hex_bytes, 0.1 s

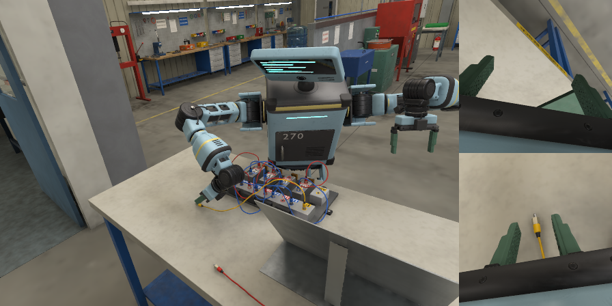R -173 636 884, -64 67 39, 51 -1 86, 44. L 604 478 852, -2 98 -19, 99 0 -11, 110. Base. Camera 686, -4 45 89, 100 10 0

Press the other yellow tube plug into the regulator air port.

7C37F486080B7FF7F6BD9800800800800800800000800800800
